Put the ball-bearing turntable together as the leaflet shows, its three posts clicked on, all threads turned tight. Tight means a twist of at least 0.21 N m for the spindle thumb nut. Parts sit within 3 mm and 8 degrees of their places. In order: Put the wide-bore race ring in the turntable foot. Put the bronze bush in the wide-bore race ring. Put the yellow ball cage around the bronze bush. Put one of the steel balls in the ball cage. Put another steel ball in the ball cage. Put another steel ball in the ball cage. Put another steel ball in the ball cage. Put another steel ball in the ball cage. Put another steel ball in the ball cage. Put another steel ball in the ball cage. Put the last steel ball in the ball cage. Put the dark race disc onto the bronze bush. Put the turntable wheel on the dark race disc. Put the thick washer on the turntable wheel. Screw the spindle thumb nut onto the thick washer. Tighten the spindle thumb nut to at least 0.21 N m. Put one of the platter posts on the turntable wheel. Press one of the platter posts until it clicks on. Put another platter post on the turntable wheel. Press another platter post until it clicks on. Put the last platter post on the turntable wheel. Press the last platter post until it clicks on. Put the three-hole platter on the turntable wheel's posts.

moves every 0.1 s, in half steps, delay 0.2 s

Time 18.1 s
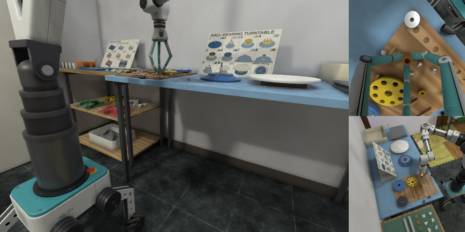C519 R483515481500600500406500533018t500485698i513508699m487507699e531424405

R608458476
R641464469
R658466464
R666466462e511508414
R668468461i484490494m516493494e506500426
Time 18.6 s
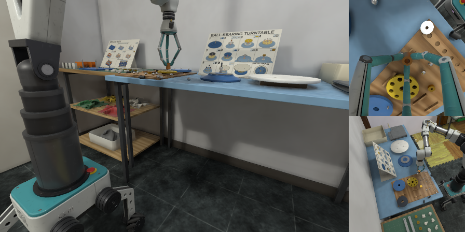C519 R497506478500600500406500533018t500485698i513508699m487507699e533421394

R670468461
R668468461
R664466463
R654468465499500496500
R638472468e500498492
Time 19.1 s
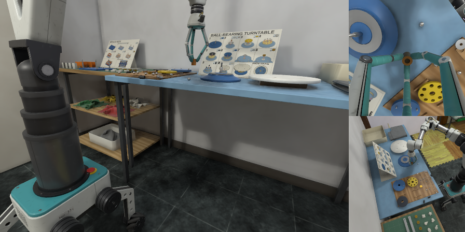C519 R531500471499600500406499533018t500485698i514508699m487508699e535422379

R613476475e499496498
R584480481
R553486487499500498500i483490493
R527492492
hold
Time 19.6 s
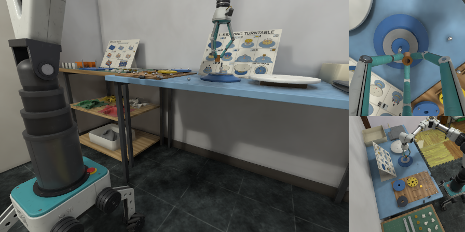C519 R557496465500600500406500533018t500485698i514508699m487508699e535422376

hold
R498496501
R498496501
hold
R498498499
R498504499
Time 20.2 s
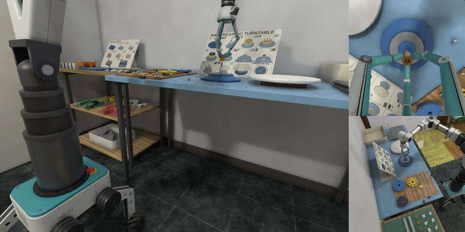C519 R561495465500600500406500533018t500485698i514508699m487508699e535422376

R498508499
R498510501501500502500
R498510501
R498510501
R498510499499500502500
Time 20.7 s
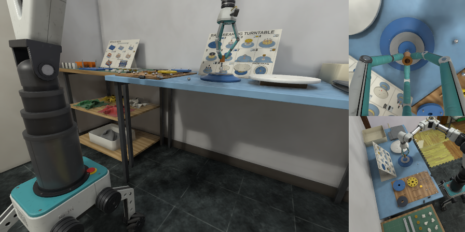C519 R561497465500600500406500533018t500485698i514508699m487508699e535423376

R498510499
R498512499
R498512501
R498512501501500502500
R498510501
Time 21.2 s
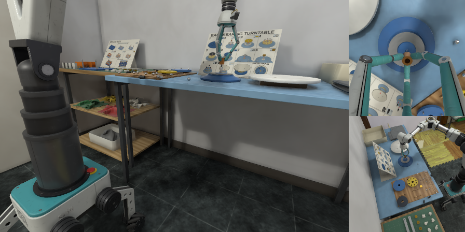C519 R561499465498600499406499533018t500485698i514508699m487508699e535424377

hold
R496502499
R496500499
hold
hold
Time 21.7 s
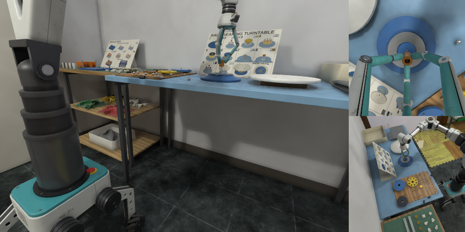C519 R561502465497600499406498533018t500485698i514508699m487508699e535425377

R497498497
hold
R499496498
hold
R499496502
hold
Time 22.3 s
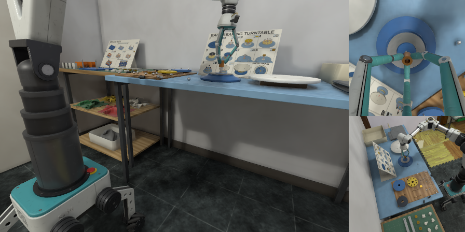C519 R561502465497600499406498533018t500485698i514508699m487508699e535425377

R494498502t501510497i482490492m516493494
hold
R495498497
hold
hold
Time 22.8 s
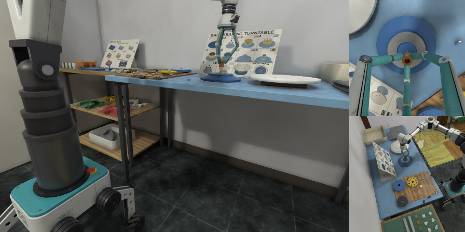C519 R561502465497600499406498533018t500485698i513508699m487508699e535425377

R499496498
hold
R498498501
hold
R496500499
